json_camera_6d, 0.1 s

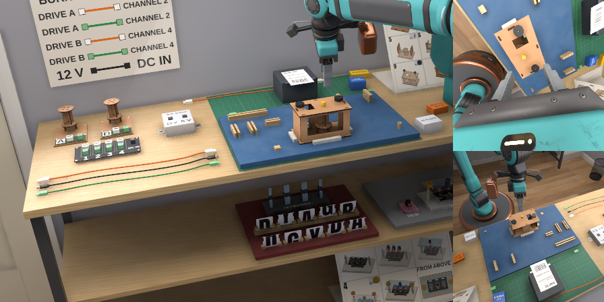R 264 -203 1581, 11 74 66, -1 -66 75, 60. Camera 808, -8 -87 -48
{"arm": {"position": [0.264, -0.203, 1.581], "rotation": [-0.994, 0.091, 0.068, -0.010, -0.661, 0.750], "gripper": 0.060}}

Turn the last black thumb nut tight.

{"arm": {"position": [0.257, -0.204, 1.575], "rotation": [-0.984, 0.177, -0.012, -0.130, -0.673, 0.728], "gripper": 0.060}}
